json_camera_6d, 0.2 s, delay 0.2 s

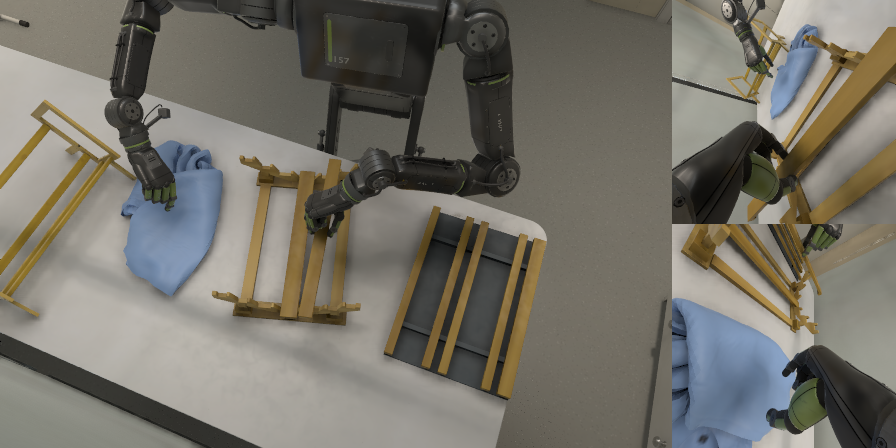R -434 -61 1328, -26 70 66, 78 55 -28, 34, tips 15 13 125, 15 80 125, 6 43 75, -10 40 67, -21 39 60. L -33 16 1241, -8 77 63, 99 15 -5, 14, tips 15 -27 124, 16 -66 125, 7 -45 63, -10 -43 56, -22 -42 51. Base. Camera 2009, -1 -44 -90
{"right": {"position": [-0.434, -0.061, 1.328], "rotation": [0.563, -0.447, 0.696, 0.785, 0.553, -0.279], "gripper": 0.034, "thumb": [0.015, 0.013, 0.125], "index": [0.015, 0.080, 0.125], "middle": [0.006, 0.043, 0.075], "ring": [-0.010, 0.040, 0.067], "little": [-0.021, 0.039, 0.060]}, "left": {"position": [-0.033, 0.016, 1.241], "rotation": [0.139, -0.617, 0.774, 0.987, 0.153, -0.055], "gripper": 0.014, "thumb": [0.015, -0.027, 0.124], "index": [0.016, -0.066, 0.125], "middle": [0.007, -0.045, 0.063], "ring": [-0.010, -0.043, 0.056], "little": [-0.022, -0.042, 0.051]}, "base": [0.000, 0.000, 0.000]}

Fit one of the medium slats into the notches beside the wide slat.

{"right": {"position": [-0.434, -0.061, 1.328], "rotation": [0.562, -0.447, 0.696, 0.785, 0.553, -0.280], "gripper": 0.033, "thumb": [0.015, 0.013, 0.125], "index": [0.015, 0.081, 0.125], "middle": [0.006, 0.043, 0.075], "ring": [-0.010, 0.040, 0.066], "little": [-0.021, 0.040, 0.059]}, "left": {"position": [-0.117, 0.004, 1.279], "rotation": [0.087, -0.623, 0.777, 0.994, 0.105, -0.027], "gripper": 0.000, "thumb": [0.016, -0.043, 0.119], "index": [0.017, -0.050, 0.120], "middle": [0.007, -0.045, 0.063], "ring": [-0.010, -0.043, 0.056], "little": [-0.022, -0.042, 0.051]}, "base": [0.000, 0.000, 0.000]}
